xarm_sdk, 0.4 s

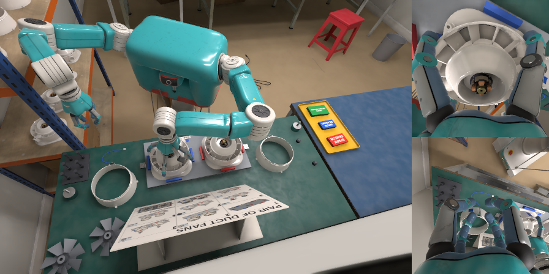R 496 -130 177, -1 1 -100, -12 99 1, 28, tips 0 -21 123, 20 0 123, 0 21 123, -20 0 123. L 464 149 51, 2 -1 -100, 99 16 2, 126, tips 0 84 116, 84 0 116, 0 -83 116, -85 0 115. Base. Camera 778 359 764, -53 -13 -84, -33 94 6
right.set_servo_cartesian([496.3, -130.3, 177.2, 179.6, -0.7, -173.4])
right.set_gripper_position(189)
right.move_thumb(0.0, -20.8, 123.4)
right.move_index(20.1, 0.0, 123.2)
right.move_middle(0.0, 20.6, 123.3)
right.move_ring(-20.3, 0.0, 123.1)
left.set_servo_cartesian([463.5, 149.2, 50.8, 179.0, 0.6, 99.1])
left.set_gripper_position(850)
left.move_thumb(0.0, 84.3, 115.6)
left.move_index(83.7, 0.0, 115.9)
left.move_middle(0.0, -82.8, 116.1)
left.move_ring(-84.8, 0.0, 115.1)
base.move(0.0, 0.0, 0.0)

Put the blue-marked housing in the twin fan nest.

right.set_servo_cartesian([496.2, -130.2, 177.4, 179.6, -0.7, -173.4])
right.move_thumb(0.0, -20.9, 123.4)
right.move_index(21.2, 0.0, 123.6)
right.move_middle(0.0, 21.2, 123.7)
right.move_ring(-21.0, 0.0, 123.6)
left.set_servo_cartesian([463.2, 148.9, 64.0, 178.9, 0.8, 99.2])
left.move_thumb(0.0, 90.5, 110.4)
left.move_index(89.5, 0.0, 112.1)
left.move_middle(0.0, -90.1, 112.2)
left.move_ring(-90.6, 0.0, 111.3)
